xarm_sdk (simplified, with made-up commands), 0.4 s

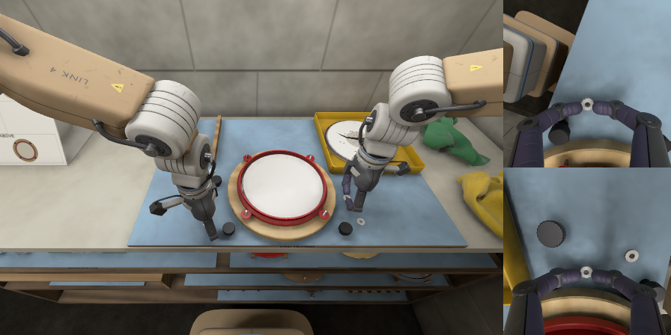R 408 -243 18, 0 0 -100, -99 11 0, 12, tips 0 -16 130, 0 13 131. L 339 103 17, 0 0 -100, 89 46 0, 12, tips 0 15 130, 0 -14 130. Base. Head 0 49. Camera 109 -1 484, 66 0 -75, 0 -100 0
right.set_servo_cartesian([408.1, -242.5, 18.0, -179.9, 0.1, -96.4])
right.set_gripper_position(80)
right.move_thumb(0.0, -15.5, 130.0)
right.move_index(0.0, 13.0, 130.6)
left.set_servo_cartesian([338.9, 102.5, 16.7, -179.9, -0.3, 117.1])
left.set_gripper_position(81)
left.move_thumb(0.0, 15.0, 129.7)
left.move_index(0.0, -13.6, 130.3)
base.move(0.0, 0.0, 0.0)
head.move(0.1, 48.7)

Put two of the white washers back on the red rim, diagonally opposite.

right.set_servo_cartesian([415.3, -237.8, 75.7, -179.9, 0.2, -89.2])
right.set_gripper_position(0)
right.move_thumb(0.0, -9.7, 126.8)
right.move_index(0.0, 4.9, 126.4)
left.set_servo_cartesian([338.8, 101.4, 64.5, -179.7, 0.0, 118.4])
left.set_gripper_position(0)
left.move_thumb(0.0, 10.4, 127.4)
left.move_index(0.0, -5.7, 126.3)
base.move(0.0, -0.2, 0.0)
head.move(0.2, 48.8)
